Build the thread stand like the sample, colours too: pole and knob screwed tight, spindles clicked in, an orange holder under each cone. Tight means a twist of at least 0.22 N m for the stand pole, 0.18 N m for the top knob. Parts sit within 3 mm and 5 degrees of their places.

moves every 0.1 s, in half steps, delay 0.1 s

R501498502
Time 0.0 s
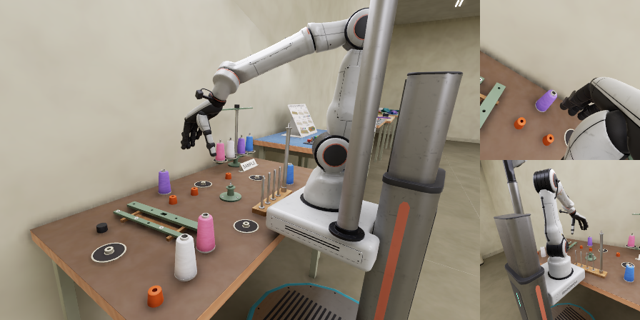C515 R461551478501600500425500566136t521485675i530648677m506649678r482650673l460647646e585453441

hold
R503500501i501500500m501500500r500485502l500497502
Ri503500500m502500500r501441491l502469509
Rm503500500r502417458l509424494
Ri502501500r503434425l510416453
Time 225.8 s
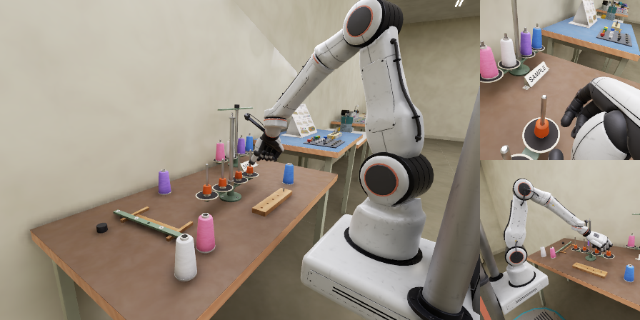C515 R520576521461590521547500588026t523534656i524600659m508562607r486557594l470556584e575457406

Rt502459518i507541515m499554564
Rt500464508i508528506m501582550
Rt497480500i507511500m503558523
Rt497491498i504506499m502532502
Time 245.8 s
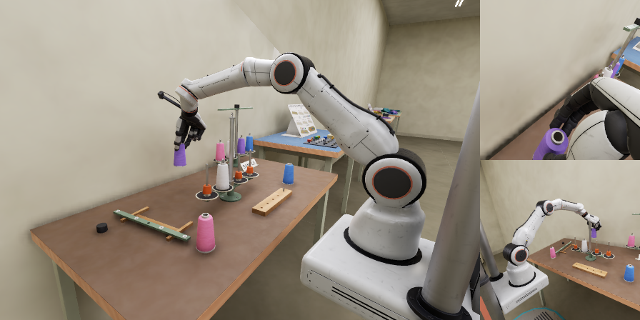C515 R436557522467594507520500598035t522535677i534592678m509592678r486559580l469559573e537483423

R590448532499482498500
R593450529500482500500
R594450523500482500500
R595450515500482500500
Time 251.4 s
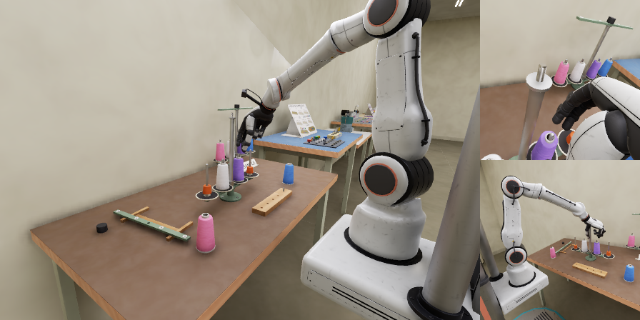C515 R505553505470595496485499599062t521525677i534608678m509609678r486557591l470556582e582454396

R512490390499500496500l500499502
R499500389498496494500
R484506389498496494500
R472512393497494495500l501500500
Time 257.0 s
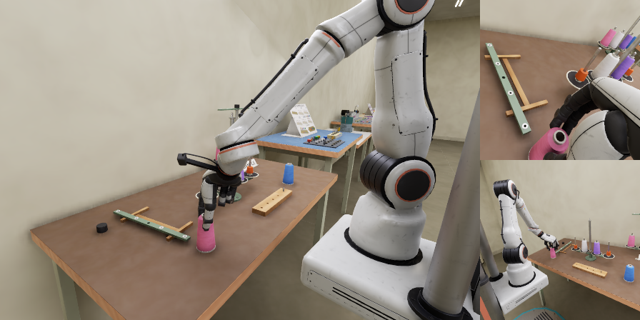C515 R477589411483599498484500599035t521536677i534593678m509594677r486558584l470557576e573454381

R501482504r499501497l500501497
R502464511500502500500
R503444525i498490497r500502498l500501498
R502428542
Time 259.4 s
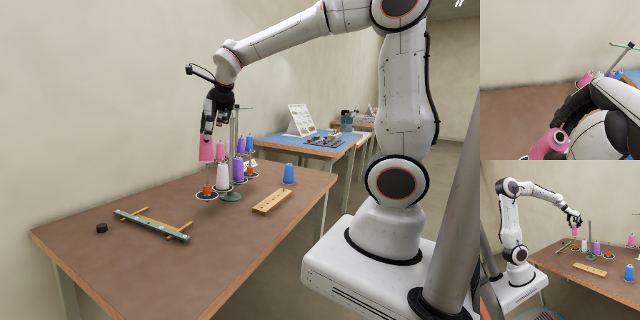C515 R470537470483598497484500599035t521536677i534593678m509593678r485561579l469559572e579454388

R503514498
R505532497
R506550498
R504560499
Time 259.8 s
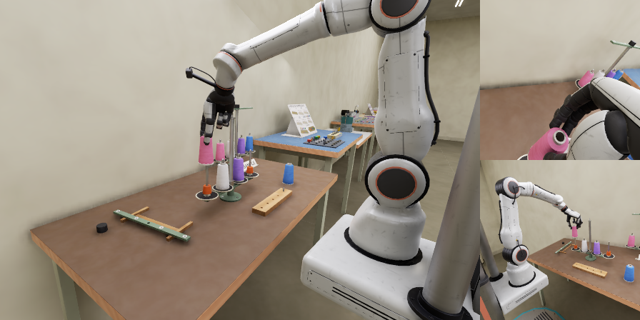C515 R470542470483598498484500599035t521536677i534593678m509593678r485561579l469559572e578454389

R503568501
R502568499
R502568499
R503564501
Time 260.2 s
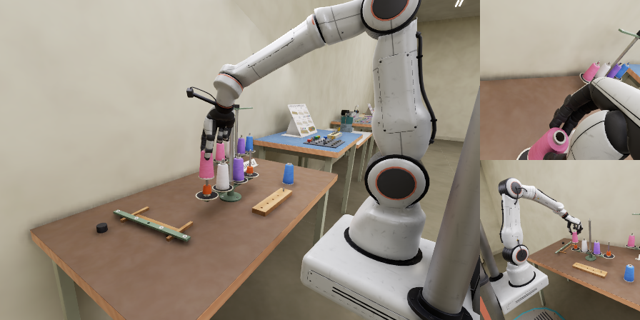C515 R471555470483598497484500599035t521536677i534593678m509593678r485561579l469559572e575454391

R503552501
R504540499
R502528499
R502522499
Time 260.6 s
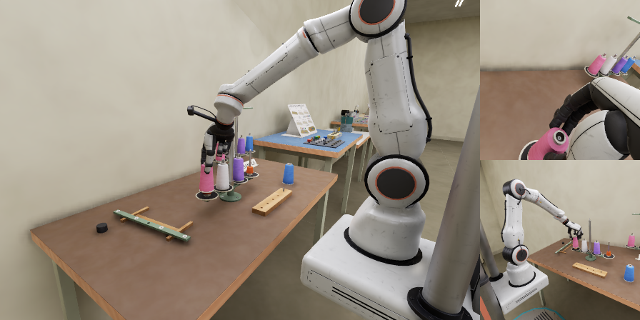C515 R471567470483598497484500599035t521536677i534593678m509593678r485561579l469559572e571456393

R502510499
hold
hold
hold
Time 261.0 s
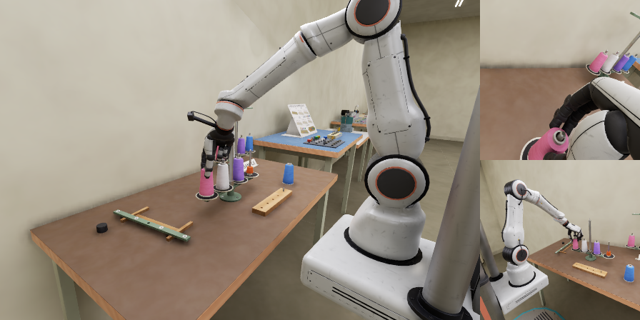C515 R471571470483598498484500599035t521536677i534593678m509593678r485561579l469559572e569456394

hold
R503496501t503516497i498489497
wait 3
R502500499
R502502499499500498500
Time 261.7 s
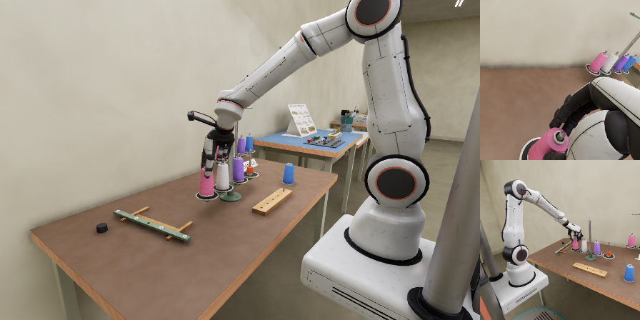C515 R471570470483598498484500599035t522536677i534593678m509593678r485561579l469559572e569456394

R502504499
R502504499
hold
hold
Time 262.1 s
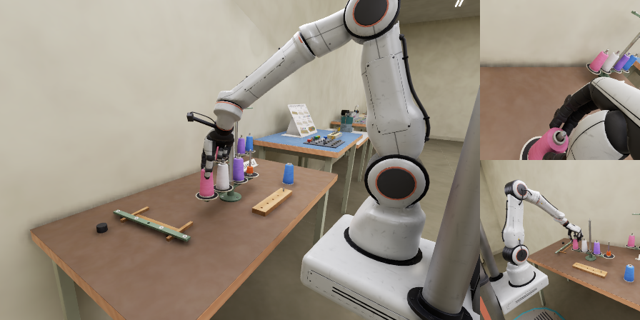C515 R471572469483599497484500599035t522536677i534593678m509593678r485561579l469559572e569456394

hold
Rt501508498i499494498m500498499
R503496501t501500500i500499500m500499500
Rt500499500i500501500m500501500
R503494501t500499500i500502500m500502500
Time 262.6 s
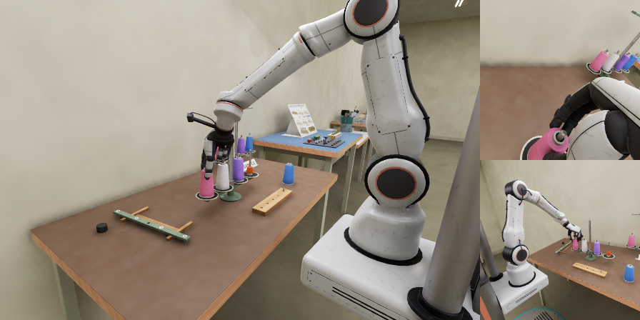C515 R471571469483599497484500599037t522535677i534593678m509593678r485561579l469559572e569456394

R502486499t500499500i500502500m500503500
R502474499t500498500i500503500m500503500
R502468499t500493500i500509500m500508500r500498505l501498505
R503468501t500490500i500512500m500512500l500498505
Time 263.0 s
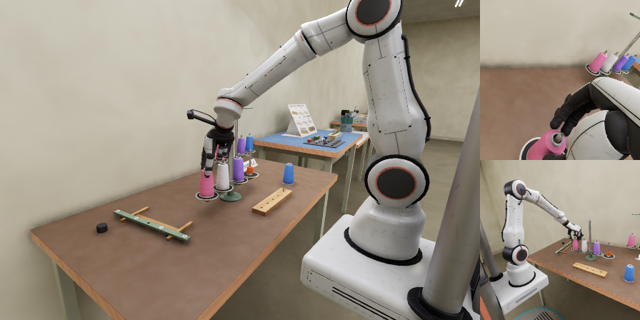C515 R471568469483599497484500599043t522533677i534597678m509597678r485561579l469559572e571456393

R503468501t500493500r500497509l501497508
R506466501t500497499r500499506l500499505
R525464505i499501500r500501505l500500504
R549462508500502500500r500500503l501500502
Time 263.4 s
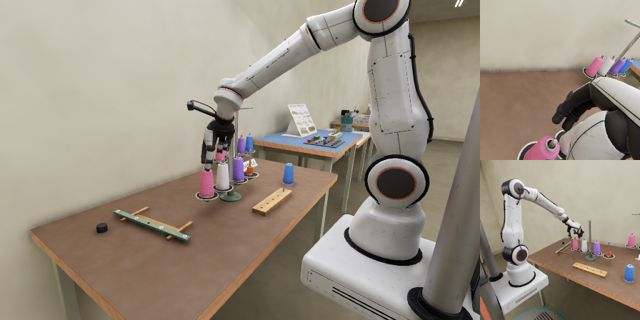C515 R471562470483599497484500599062t522525677i534608678m509608678r486558589l469556580e573455392

R576466518500508500500r500500503l501500502
R593470529500512500500l501500502
R600478540499514498500r500499502l501500502
R601486547499516498500
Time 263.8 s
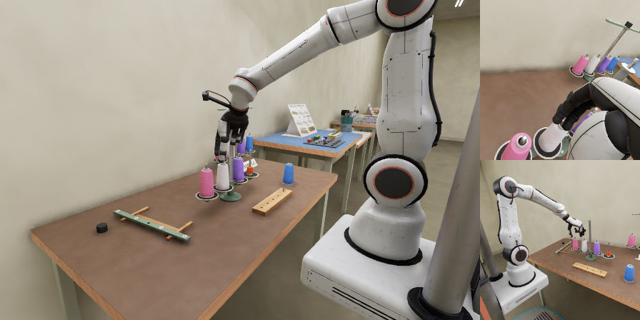C515 R486555474483598498489500599062t522525676i533608678m509608678r486558592l469556583e583453387

R597496552501516497500l501499501
R593500557502516499500
R589506562502516499500
R590508567501516497500
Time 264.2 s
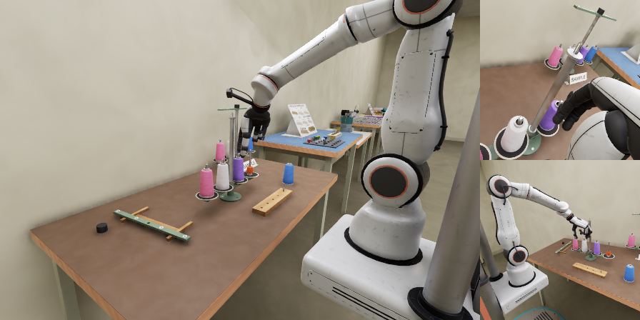C515 R509553487482598500502500600062t522525676i533608678m509608678r486557594l470555585e590453382

R586512569501518497500
R582514573502518499500
R581516575502516499500
R579516576502516496500
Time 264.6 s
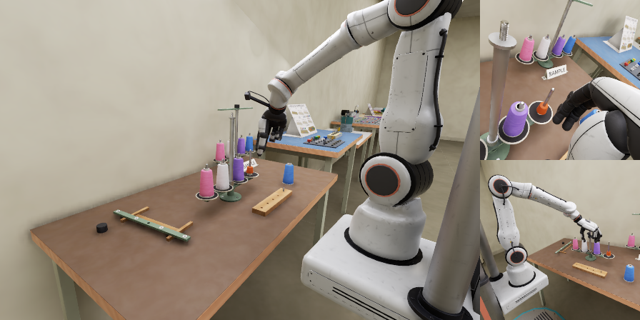C515 R525555500482598501513501599062t522525676i533608678m509608678r486557594l470555585e588453385

R576518579503516498500
R574518580503516498500
R574518580502516499500
R574518583502514499500
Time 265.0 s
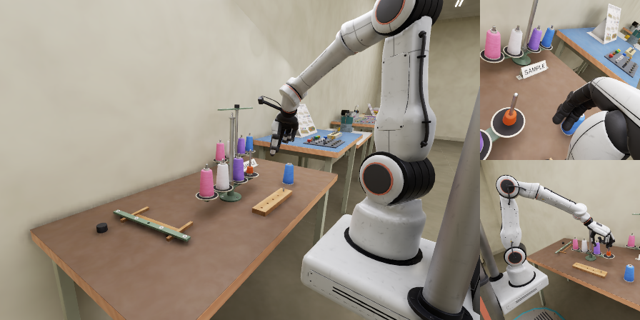C515 R542559517483599503524501597062t522525676i533608678m509608678r486557594l470555585e585454395

R572520584503514498500
R571520585503514498500
R570522583503514498500
R567526580503512498500
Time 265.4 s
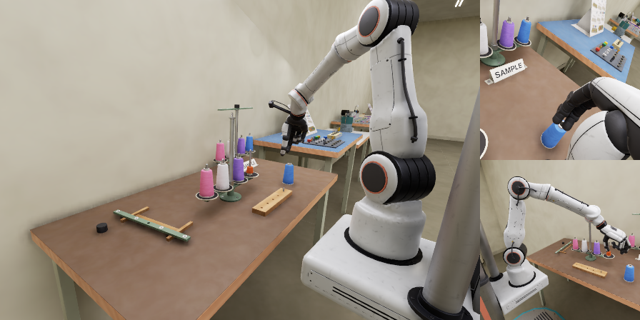C515 R557564535484599504534501594062t522525676i533608678m509608678r486557594l470555585e584457409

R562536576502512499500
R553544566502510499500
R535550544503508498500
R518544519504506499500
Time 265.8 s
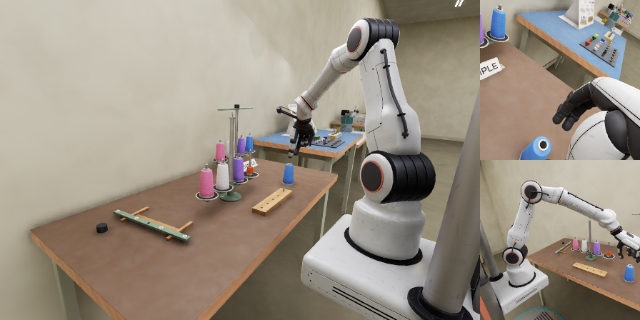C515 R572573553484599505542502591062t522525676i533608678m509608678r486557594l470555585e585465426

R506524505
R500506500
hold
hold
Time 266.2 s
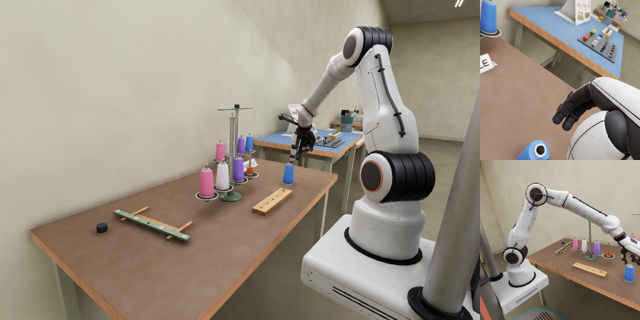C515 R573578555484599507543501590062t522525676i533608678m509608678r486557594l470555585e585466428

hold
hold
hold
R498498497
hold
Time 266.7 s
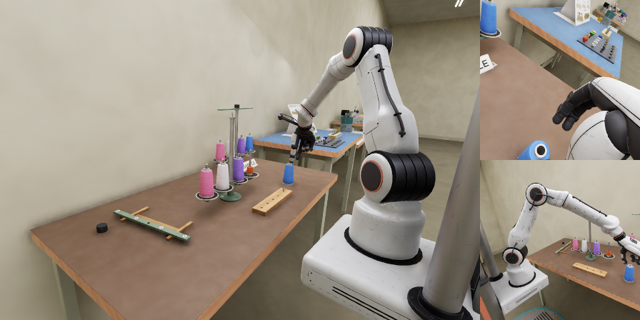C515 R573578555485599507543500590062t522525676i533608678m509608678r486557594l470555585e585466428

hold
R501498497
hold
R492510496
R478532493
R475548493500502500500
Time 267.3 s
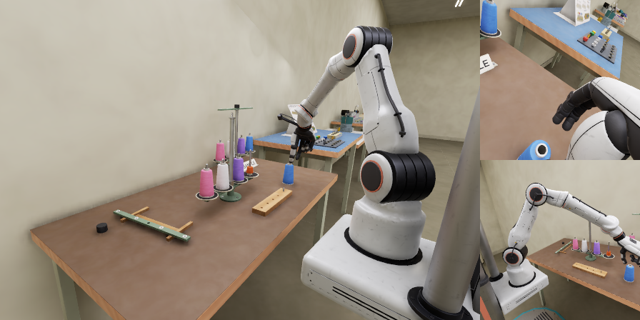C515 R572578555485599507543500590062t522525676i533608678m509608678r486557594l470555585e584466428

R487550495
R497536495
R501516497
hold
